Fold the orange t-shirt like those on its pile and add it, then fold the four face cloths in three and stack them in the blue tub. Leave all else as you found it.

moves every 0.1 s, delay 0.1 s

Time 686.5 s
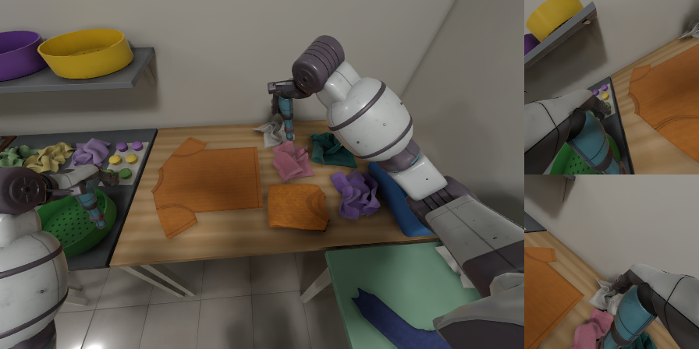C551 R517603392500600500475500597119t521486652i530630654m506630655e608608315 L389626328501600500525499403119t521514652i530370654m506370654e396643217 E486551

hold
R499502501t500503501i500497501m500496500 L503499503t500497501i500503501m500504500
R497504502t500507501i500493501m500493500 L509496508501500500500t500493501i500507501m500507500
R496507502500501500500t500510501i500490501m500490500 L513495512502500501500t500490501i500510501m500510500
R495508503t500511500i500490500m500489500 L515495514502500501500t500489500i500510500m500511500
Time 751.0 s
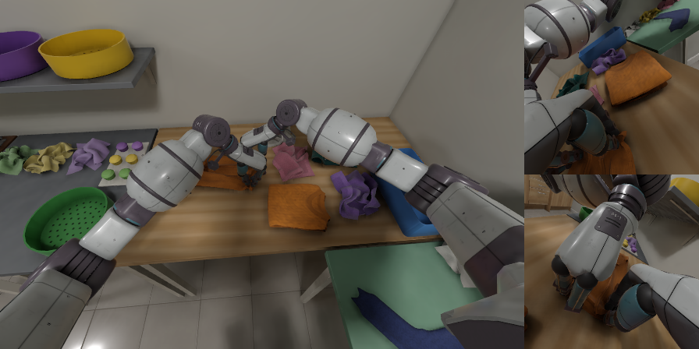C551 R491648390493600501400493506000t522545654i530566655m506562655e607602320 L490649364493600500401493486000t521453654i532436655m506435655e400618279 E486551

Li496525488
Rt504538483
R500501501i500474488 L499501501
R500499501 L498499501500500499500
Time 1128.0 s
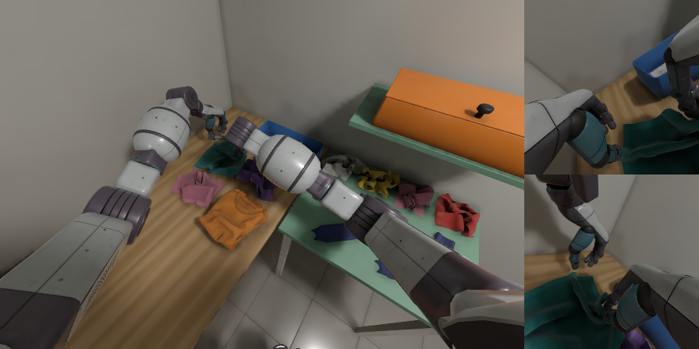C551 R477653410486598511512490599000t524547653i532566655m503561654e574625311 L450657439498600498446497416033t521469653i530416655m506416654e417608310 E493551

R503503499502499513500 L515510496493505505500
R503504499502499513500 L513513497493505504500
R503503500501499511500 L509512499495504504500
R502503500501499509500 L505515499496503503500
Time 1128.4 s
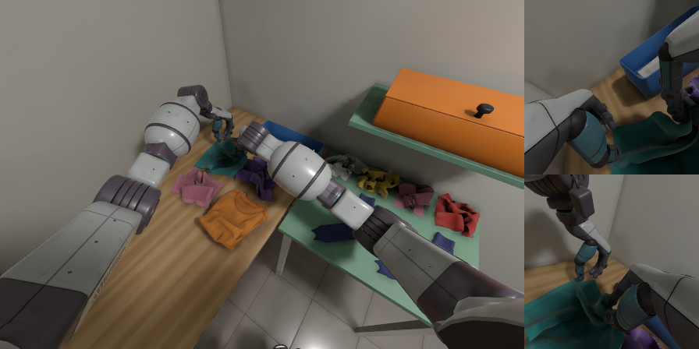C551 R477654410469594513512490599000t524547653i532566655m503560654e580629305 L455662437491599489442486420033t521469653i530416655m506416654e423604314 E493551

R501503500501499507500e509503493 L504515499496503503500
R501502500501499505500 L502513500497502502500
R501503500500500504500 L501510500498502501500
R500502500500500503500 L501506500499501501500
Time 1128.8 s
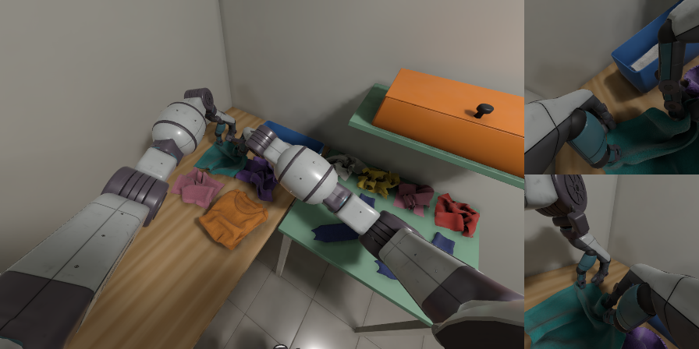C551 R478655410461591514512490599000t524547653i532566655m503560654e583631303 L456667437488598484439481423033t521469653i530416655m506416654e427601317 E493551

hold
hold
hold
hold
R500500500
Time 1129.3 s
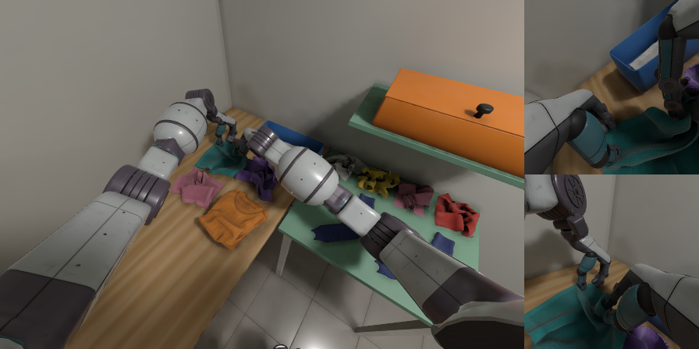C551 R477655410460591514512490599000t524547653i532566655m503560654e583631302 L456668437488598484439480423033t521469653i530416655m506416654e428601318 E493551

L499501501t500503500i500496500m500496500
L499501503t500507500i500491500m500493500
L498501505t500509500i500487499m500491500
L498501506501500499500i500487500m500491501
L498501508i500490500m500493501
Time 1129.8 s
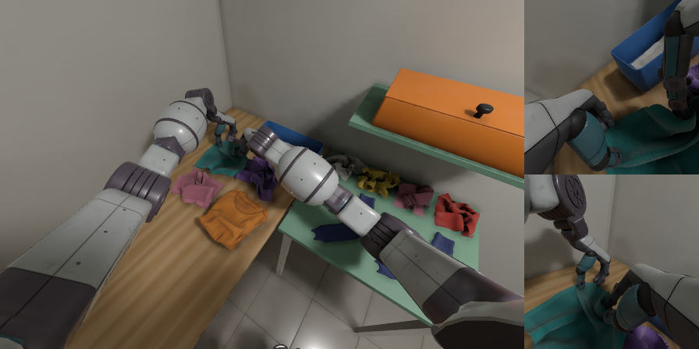C551 R477655410460591514512490599000t524547653i532566655m503560654e583631302 L456668439488598485439481423050t521476653i530406654m506407654e429599319 E493551

L497501510i500493500
L497501511501500500500
L497502511i500497501
L496502510501500500500i500499501m499499500
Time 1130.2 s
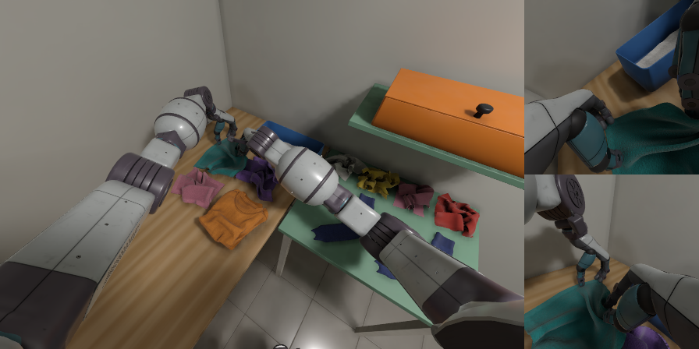C551 R477656410460591514512490599000t524547653i532566655m503560654e583631302 L455668443489598486439483423055t521478653i530402654m506404655e432593323 E493551

L497502509501500500500t500496500i500500501m499500500
L498502508t501492499i500503500m500503499
L497501506t500501500m500501500
L498501504501499500500i499501500
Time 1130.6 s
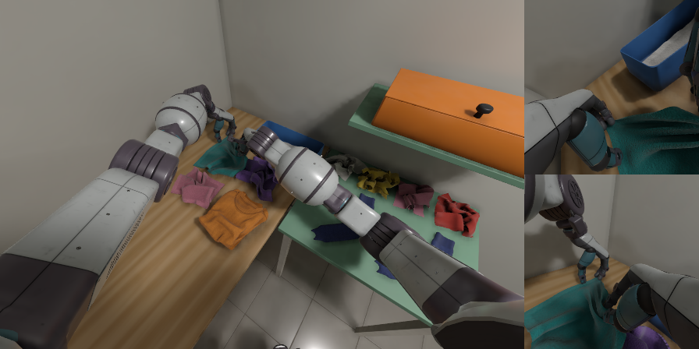C551 R477655411460591514512490599000t524547653i532566655m503560654e583631302 L454668446490599487438484423047t522473653i530406654m506406654e435587326 E493551

hold
L500501501500500500500
hold
Li500499501
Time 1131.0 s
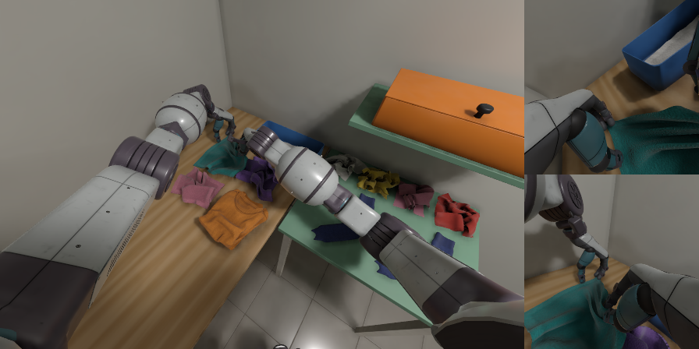C551 R477655411460591514512490599000t524547653i532566655m503560654e583631302 L453668447490599488439485423052t521478653i530407654m506406654e436586327 E493551

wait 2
Li500498500
hold
R500502501 Lt500502500i500496500m500499500
R499504503 L500500500
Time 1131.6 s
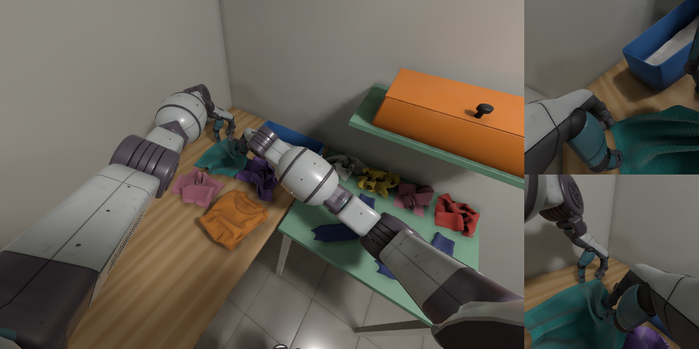C551 R477655410460591514512490599000t524547653i532566655m503560654e583631302 L454668447490599488439484423052t521478653i530407655m506405654e436586326 E493551

R497506505 L500499500501499499500i500496500
R497507507 L500498500502499499500i500496500
R497507507 L500498498504498497500
R498507506 L502495495507495495500i500499500
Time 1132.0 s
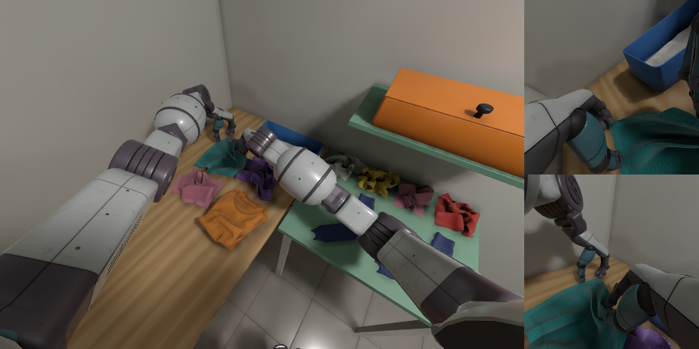C551 R476658413460591514512490599000t524547653i532566655m503560654e581631303 L454667447492599490439487422056t521480653i530403655m506405654e432592323 E493551

R499506504 L504497491508492494500i500501500
R499505503 L506497490508493494500i500502500
R500502502 L506496491506495495500i500502500
hold
